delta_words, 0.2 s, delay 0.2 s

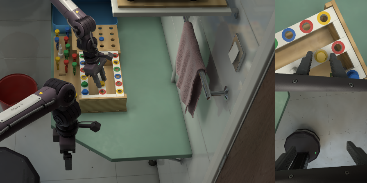R -107 1254 798, 0 100 0, 10 0 -99, 110. L -20 1465 1299, 31 94 -14, -40 0 -91, 37. Base. Camera 2317, 7 76 65, 100 -9 0

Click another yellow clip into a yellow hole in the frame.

R right 0 L left 4 up 16 near 2 tipaway 0 close 1 B500500500
